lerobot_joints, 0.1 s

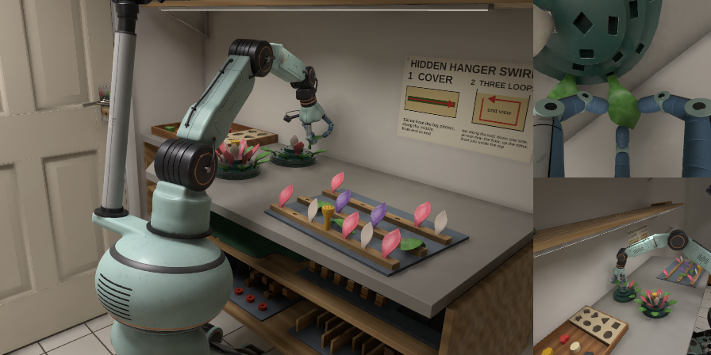R joints -6 33 66 -11 49 4, 675 36 78, 36 -9 -93, 93 14 35, 39, tips 0 -26 132, 25 15 132, -23 14 132. Torso joints 167. Base. Camera -830 -818 499, 77 55 -32, 59 -81 2
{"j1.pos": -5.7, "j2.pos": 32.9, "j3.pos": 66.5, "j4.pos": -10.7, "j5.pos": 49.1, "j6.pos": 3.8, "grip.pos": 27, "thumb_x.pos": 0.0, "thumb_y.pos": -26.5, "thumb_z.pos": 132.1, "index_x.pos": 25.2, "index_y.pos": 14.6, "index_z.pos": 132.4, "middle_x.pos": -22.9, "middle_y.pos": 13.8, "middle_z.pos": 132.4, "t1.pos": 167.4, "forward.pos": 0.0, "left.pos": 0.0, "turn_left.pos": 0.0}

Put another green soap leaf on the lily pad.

{"j1.pos": -5.7, "j2.pos": 33.0, "j3.pos": 66.8, "j4.pos": -10.6, "j5.pos": 48.6, "j6.pos": 3.9, "grip.pos": 17, "thumb_x.pos": 0.0, "thumb_y.pos": -24.3, "thumb_z.pos": 131.0, "index_x.pos": 19.3, "index_y.pos": 11.5, "index_z.pos": 129.4, "middle_x.pos": -19.8, "middle_y.pos": 13.7, "middle_z.pos": 131.3, "t1.pos": 167.5, "forward.pos": 0.0, "left.pos": 0.2, "turn_left.pos": 0.0}
